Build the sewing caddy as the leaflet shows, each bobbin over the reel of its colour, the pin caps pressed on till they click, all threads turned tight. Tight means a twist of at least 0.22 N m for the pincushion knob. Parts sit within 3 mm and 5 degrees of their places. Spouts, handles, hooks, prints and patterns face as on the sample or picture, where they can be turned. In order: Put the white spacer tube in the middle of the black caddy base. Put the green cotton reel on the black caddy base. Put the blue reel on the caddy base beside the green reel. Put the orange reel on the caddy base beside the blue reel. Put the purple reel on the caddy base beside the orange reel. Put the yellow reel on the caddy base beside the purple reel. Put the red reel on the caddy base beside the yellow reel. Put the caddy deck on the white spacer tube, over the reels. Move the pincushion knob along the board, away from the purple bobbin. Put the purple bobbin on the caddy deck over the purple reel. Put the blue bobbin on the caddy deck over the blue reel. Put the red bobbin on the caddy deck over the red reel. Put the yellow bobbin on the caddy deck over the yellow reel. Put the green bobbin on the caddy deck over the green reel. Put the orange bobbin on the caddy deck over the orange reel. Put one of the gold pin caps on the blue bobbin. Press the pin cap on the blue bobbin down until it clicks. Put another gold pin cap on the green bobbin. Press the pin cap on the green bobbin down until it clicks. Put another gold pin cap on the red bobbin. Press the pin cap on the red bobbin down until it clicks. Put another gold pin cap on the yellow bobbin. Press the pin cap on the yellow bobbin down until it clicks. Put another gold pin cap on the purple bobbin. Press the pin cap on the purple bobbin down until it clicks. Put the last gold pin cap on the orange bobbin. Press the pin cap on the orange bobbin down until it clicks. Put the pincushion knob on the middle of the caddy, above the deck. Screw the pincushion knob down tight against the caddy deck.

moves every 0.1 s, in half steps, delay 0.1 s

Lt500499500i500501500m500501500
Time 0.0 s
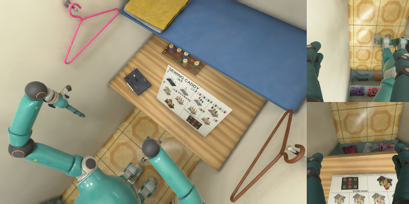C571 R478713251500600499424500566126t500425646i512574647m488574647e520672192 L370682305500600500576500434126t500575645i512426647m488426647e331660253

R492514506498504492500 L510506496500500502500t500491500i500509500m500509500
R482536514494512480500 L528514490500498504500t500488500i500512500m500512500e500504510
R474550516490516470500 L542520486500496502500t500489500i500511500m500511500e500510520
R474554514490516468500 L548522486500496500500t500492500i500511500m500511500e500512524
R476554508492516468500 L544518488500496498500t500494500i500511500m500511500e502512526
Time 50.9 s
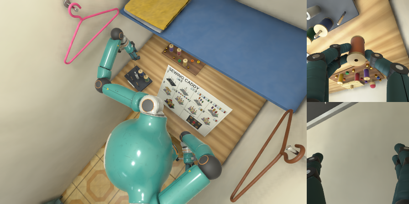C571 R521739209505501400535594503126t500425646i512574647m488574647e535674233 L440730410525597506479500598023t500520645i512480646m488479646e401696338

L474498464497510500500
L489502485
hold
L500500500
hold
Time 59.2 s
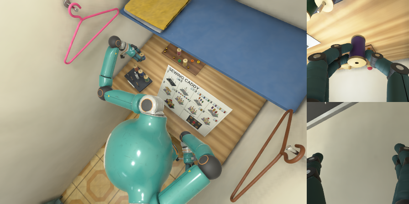C571 R521739209505501400535594503126t500425646i512574647m488574647e535674233 L446727404547587517467500594023t500520645i512483646m488479646e400708329

L410494440498476499500e483502415
L414498442498478499500e492510421
L420502447500480500500
L438510459499484502500
L459514474499490502500
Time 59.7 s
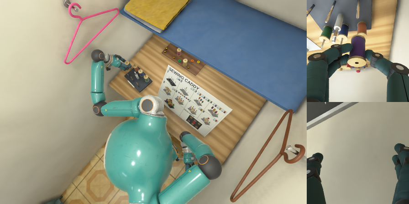C571 R521739209505501400535594503126t500425646i512574647m488574647e535674233 L422726388543586527447500585023t500520645i512483646m488479646e396709306

L481512489
L494504498500498500500
hold
hold
L502500501499500502500
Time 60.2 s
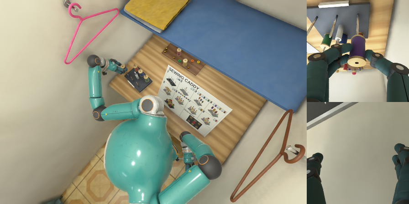C571 R521739209505501400535594503126t500425646i512574647m488574647e535674233 L417728385541586529443500582023t500520645i512483646m488479646e396710301

L503504500493500507500
L501508498486500510500
L501508498490500508500
L500508500
L500508500
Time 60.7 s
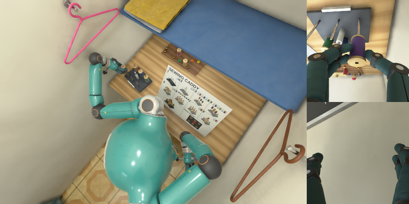C571 R521739209505501400535594503126t500425646i512574647m488574647e535674233 L417729385537590523443502582023t500520645i512483646m488479646e395707303

L500510500
L500500500
hold
Lt500490496i500505498
hold
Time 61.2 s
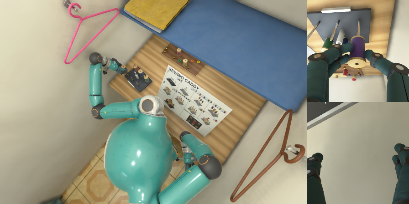C571 R521739209505501400535594503126t500425646i512574647m488574647e535674233 L417729385536590523443502582022t500520645i512483646m488479646e395707303

hold
hold
L500494500
L500488500
hold
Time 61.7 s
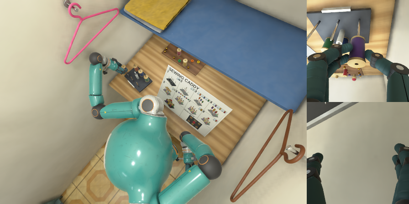C571 R521739209505501400535594503126t500425646i512574647m488574647e535674233 L417729385536590523443502582022t500520645i512483646m488479646e395707303

hold
hold
L498500499
L497504498497500500500
L495506497
L498508499
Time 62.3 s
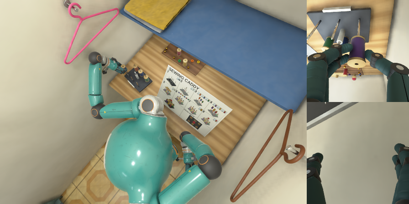C571 R521739209505501400535594503126t500425646i512574647m488574647e535674233 L417728384536590523443502582022t500520645i512483646m488479646e395706303

L500508500
L500508500
L500508500
L500508500
L500506500
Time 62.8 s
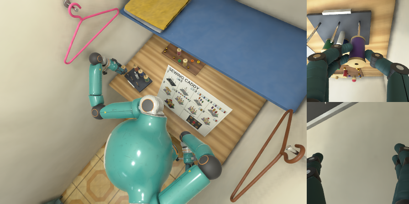C571 R521739209505501400535594503126t500425646i512574647m488574647e535674233 L416730384536591522443503582022t500520645i512483646m488479646e395707303

L500504500
hold
hold
hold
L500534500
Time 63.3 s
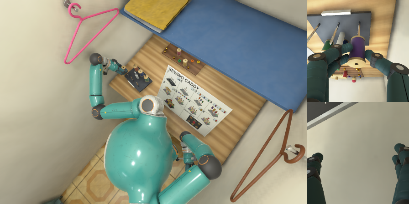C571 R521739209505501400535594503126t500425646i512574647m488574647e535674233 L416731384536591522443503582022t500520645i512483646m488479646e395708303

L500568500
L502574501t500490497i500505499m500510497
L500562500e514540490
L500550500502500501500
L500536500
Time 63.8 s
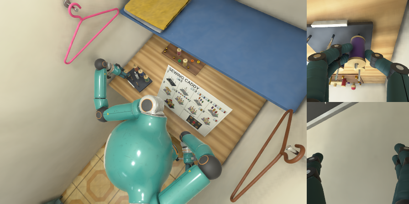C571 R521739209505501400535594503126t500425646i512574647m488574647e535674233 L416747384536591522443503582022t500520645i512483646m488479646e398716301

L500518500
L500506500
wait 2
L500498500t500493498i500504499m500507498
Lt500497499i500501499m500503499
L500496500t500501500i500499500m500499500
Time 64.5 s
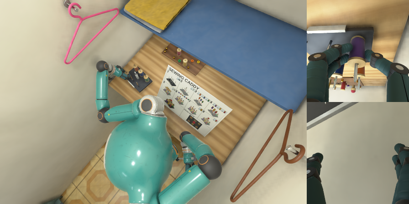C571 R521739209505501400535594503126t500425646i512574647m488574647e535674233 L416751384536591522443503582022t500520645i512483646m488479646e399718300

Lt500502500i500498500m500498500
L500496500t500503500i500497500m500497500
L500492500t500504500i500495500m500496500
L500470500t500510500i500488500m500491500
L502444501m500493500
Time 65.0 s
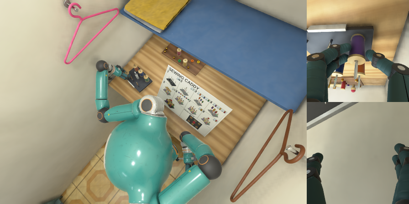C571 R521739209505501400535594503126t500425646i512574647m488574647e535674233 L416750384536591522443503582029t500524645i512479646m488476646e399718300

L513428509
L528424519
L554448538e494474554
L578478552e504496571
L589496557499506502500
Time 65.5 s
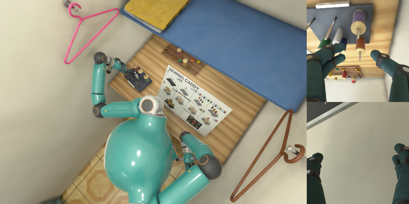C571 R521739209505501400535594503126t500425646i512574647m488574647e535674233 L420734387535591522442502582046t500532645i512469646m488469646e396709307

L590502556498514503500
L595504549498516503500
L598506541499516504500
L600510531499516504500e529504577
L603512520499516504500e533508572
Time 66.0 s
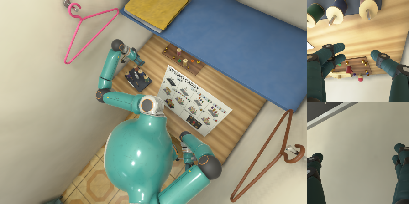C571 R521739209505501400535594503126t500425646i512574647m488574647e535674233 L445733402535592517451503587047t500532645i512469646m488469646e400707330

L605514510499516504500e535502568
L605514503499516504500e537500565
L604516497499518504500e543504564
L604516497499518504500e547502565
L604516497499516504500e555498568
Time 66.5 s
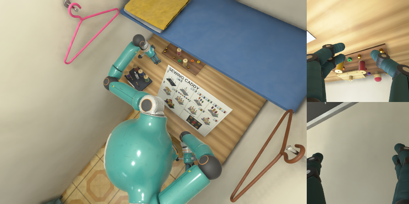C571 R521739209505501400535594503126t500425646i512574647m488574647e535674233 L477738406532594510466502594047t500532645i512469646m488469646e410708349

L604516497501516506500e561496567
L604516497501516506500e567498564
L604516497499516504500
L603514499499516504500
L595510500499514504500
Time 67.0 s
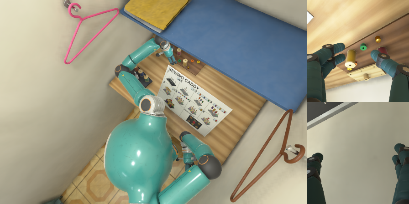C571 R521739209505501400535594503126t500425646i512574647m488574647e535675233 L506743405528596504482501598047t500532645i512469646m488469646e427707367

L576510499500512503500
L556508497500510503500
L530504499
hold
L500500500
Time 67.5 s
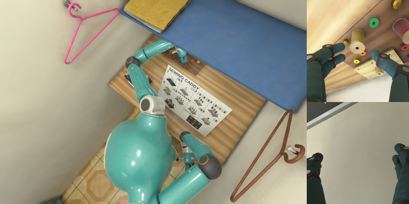C571 R521739209505501400535594503126t500425646i512574647m488574647e535674233 L524745405525597501492501600047t500532645i512469646m488469646e442705376

hold
L500504500t500496500i500504500m500504500
L500518500t500495500i500505500m500505500
L500534500t500495500
L499536502t500495500i500505500m500505500
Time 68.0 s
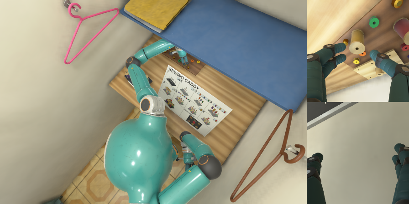C571 R521739209505501400535594503126t500425646i512574647m488574647e535674233 L524747405525597501491501600041t500530645i512471646m488471646e442705376

L500532500t500495500i500504500m500505500
L500518500t500495500i500504500m500505500
Lt500495500i500504500m500505500
L500500500t500495500i500504500m500505500
Lt500495500i500504500m500505500
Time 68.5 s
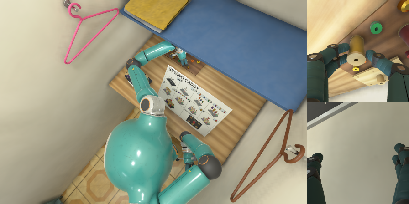C571 R521739209505501400535594503126t500425646i512574647m488574647e535674233 L524753405525597501491501600027t500522645i512477646m488478646e442708375

Lt500499500i500501500m500501500
Lt500495498i500503499m500503499
L497498500t500491497i500506498m500507498
L487478498t500489496i500508498m500509497
L471458492
L440460485500502500500t500489496i500509497m500509497
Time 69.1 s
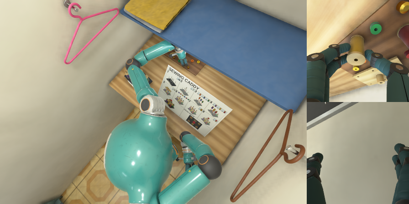C571 R521739209505501400535594503126t500425646i512574647m488574647e535674233 L523751405525597501491501600024t500520645i512479646m488480647e441707375

L413470478
L401476475500502500500e420504447
L402478473500504500500
L403476471
L403474471499502502500
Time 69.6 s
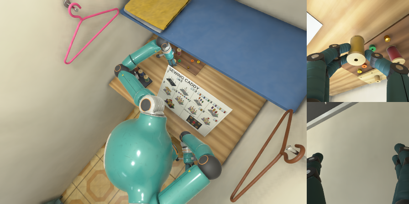C571 R521739209505501400535594503126t500425646i512574647m488574647e535674233 L503743400526597502493500600023t500520645i512480646m488480647e423706364

L405470468500502500500
L406468466500504500500
L408466465e448490427
L408466465499502502500e458488431
L409466466499502502500e460486428
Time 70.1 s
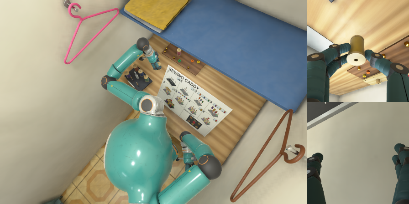C571 R521739209505501400535594503126t500425646i512574647m488574647e535674233 L475734390526597501496500600023t500520645i512480646m488480647e406703344

L408466468e464484426
L405468468497504500500e470486428
L404470470
L404472470500502500500
L405474472500502500500
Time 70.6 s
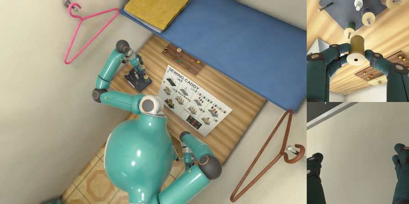C571 R521739209505501400535594503126t500425646i512574647m488574647e535674233 L449724381526597500498500600023t500520645i512480646m488480647e396699324

L411484474
L421500477499502502500e495508455
L453524487
L486542495500502500500
L500530500
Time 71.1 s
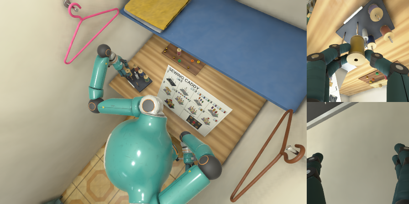C571 R521739209505501400535594503126t500425646i512574647m488574647e535674233 L428721374526597500499500600023t500520645i512480646m488480647e394700310

L502510501
hold
hold
L502502501499500502500
L502506501
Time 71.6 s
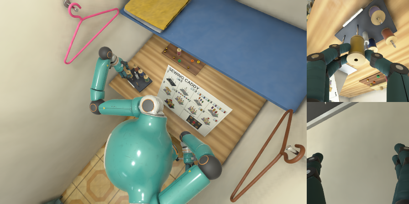C571 R521739209505501400535594503126t500425646i512574647m488574647e535674233 L427727374526597500500500600023t500520645i512480646m488480647e394702309

L502510501497500500500
L500510500
L500508500
L500508500
L500508500
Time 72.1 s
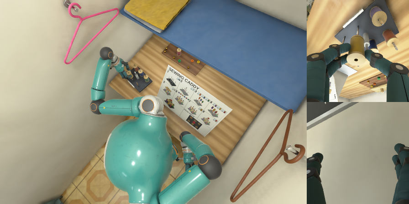C571 R521739209505501400535594503126t500425646i512574647m488574647e535674233 L428729374525597498500502600023t500520645i512480646m488480647e395703310

L500508500
L500508500
L500506500
hold
hold
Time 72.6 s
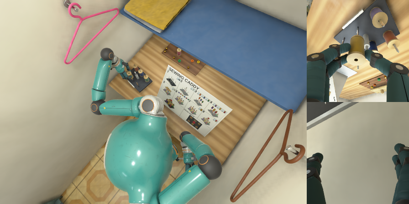C571 R521739209505501400535594503126t500425646i512574647m488574647e535674233 L428731374525597498500502600023t500520645i512480646m488480647e395704309

L500506500
L500534500
L500564500
L500570500
L502564501e513544492
L500550500
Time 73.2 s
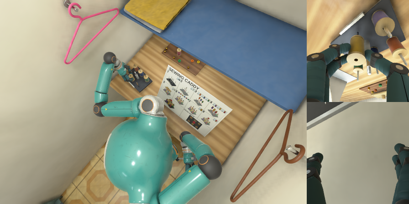C571 R521739209505501400535594503126t500425646i512574647m488574647e535674233 L428742374525597498500502600023t500520645i512480646m488480647e396711307

L500536500
L500518500
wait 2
Lt500492497i500506498m500507498
L500498500t500497499i500502499m500502499
L500496500t500501500i500499500m500499500
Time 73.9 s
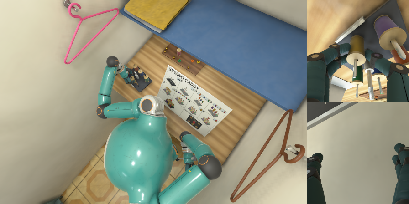C571 R521739209505501400535594503126t500425646i512574647m488574647e535674233 L428750374525597498500502600023t500520645i512480646m488480647e398716306

Lt500502500i500498500m500498500
L500496500t500503500i500497500m500497500
L500492500t500504500i500496500m500496500
L500468500t500510500i500491500m500491500
L500440500i500493500
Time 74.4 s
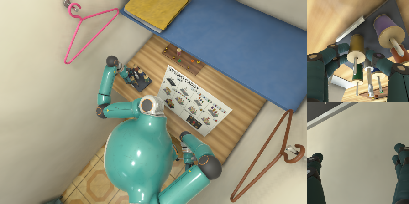C571 R521739209505501400535594503126t500425646i512574647m488574647e535674233 L428749374525597498500502600030t500524645i512476646m488476647e398715306

L507418505i500495500
L518412513e489450536
L546440532500506500500e500468563
L577480551500510500500
L592508560500512500500
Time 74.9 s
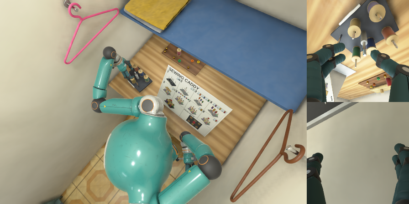C571 R521739209505501400535594503126t500425646i512574647m488574647e535674233 L431731376525597498501501600046t500532645i512469646m488469647e395704315

L592518560501514498500
L591522559501514498500
L591522559501514498500e541512587
L591524559501514498500e548514585
L592526557501514498500e555514582
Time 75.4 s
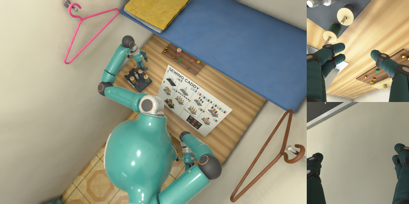C571 R521739209505501400535594503126t500425646i512574647m488574647e535674233 L458735394525597495515502599047t500532645i512469646m488469647e404705340

L592524557503512500500
L592522557502512501500
L592520557502514501500
L594516558503514500500
L594510558501512498500
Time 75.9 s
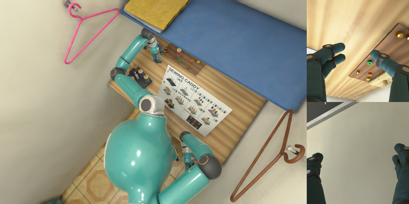C571 R521739209505501400535594503126t500425646i512574647m488574647e535674233 L483741410524597491528502596047t500532645i512469646m488469647e421706362

L593508555501514498500e589494562
L592506554503514500500e593492552
L587506553503512500500e591488544
L568506543503508500500
L547508528503506500500
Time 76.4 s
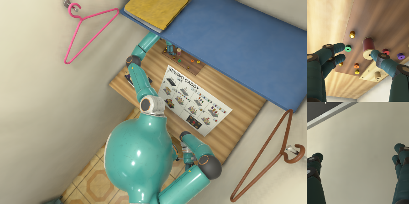C571 R521739209505501400535594503126t500425646i512574647m488574647e535674233 L508744425523597489540501592047t500532645i512469646m488469647e446703378

L522506513
L507502505
hold
hold
L501518498t500495500i500505500m500505500
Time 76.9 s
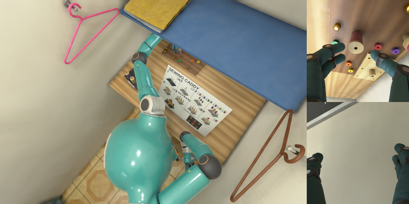C571 R521739209505501400535594503126t500425646i512574647m488574647e535674233 L514745429523597489542500591047t500532645i512469646m488469647e453702380

L501534498
L501538498t500495500i500505500m500505500
L501530498t500495500i500505500m500505500
L500518500t500495500i500505500m500505500
Lt500495500i500505500m500505500
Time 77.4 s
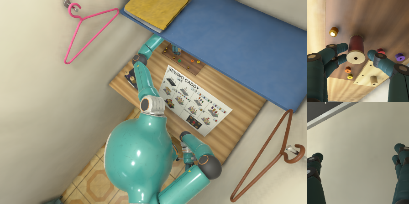C571 R521739209505501400535594503126t500425646i512574647m488574647e535674233 L515753429523597489542500591033t500526645i512475646m488475647e452705380

Lt500495500i500505500m500505500
Lt500495500i500505500m500505500
Lt500499500i500499500m500505500
Lt500497499i500502499m500502499
L497498498t500493497i500505498m500504498
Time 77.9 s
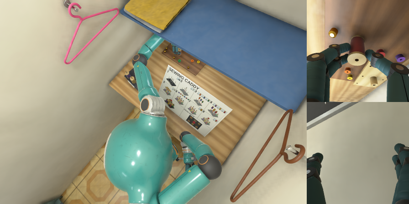C571 R521739209505501400535594503126t500425646i512574647m488574647e535674233 L515753429523597489542500591026t500522646i512479647m488480647e452705380

L488480489t500491497i500507498m500505498
L473462476
L449466455t500493498
L427480437e417516462
L417488430i500507498m500505498e409516451
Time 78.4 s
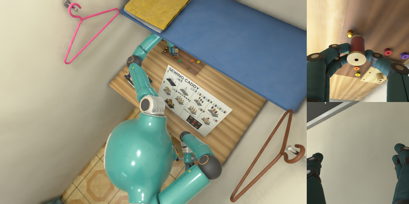C571 R522739209505501400535594503126t500425646i512574647m488574647e535674233 L506747422523597490542500591023t500520645i512479646m488481646e444704377

L416488429t500492497i500508498m500506498e412510444
L417482427t500490497i500509498m500507498e419506441
L418476428497502500500
L420468432
L422464433i500509497
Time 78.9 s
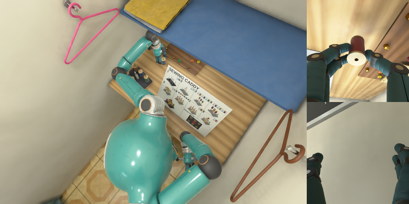C571 R521739209505501400535594503126t500425646i512574647m488574647e535674233 L484741402523597490542500591023t500520645i512479647m488481646e420707361

L422458433
L424454435
L424454435e451488427
L423458436
L421466435
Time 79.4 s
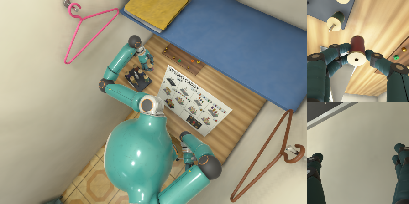C571 R521739209505501400535594503126t500425646i512574647m488574647e535674233 L465730386523597490542500591023t500520645i512480646m488481646e404703342

L420474432
L420488432
L425500436e474486397
L442510450e483488415
L461516468e495502448
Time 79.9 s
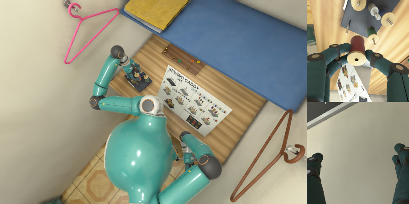C571 R521739209505501400535594503126t500425646i512574647m488574647e535674233 L442725366523597489542500591023t500520645i512480646m488481646e395700316

L482512487
L495506497
hold
hold
hold
L501504498499500504500
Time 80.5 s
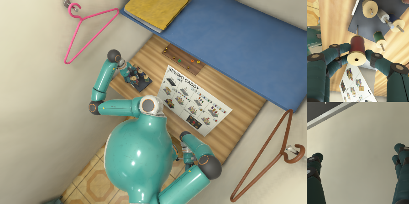C571 R521739209505501400535594503126t500425646i512574647m488574647e535674233 L438727363523597489543500590023t500520645i512480646m488481646e394701308

L502508497500500507500
L503508500
L502508501502500501500
L500508500
L500508500
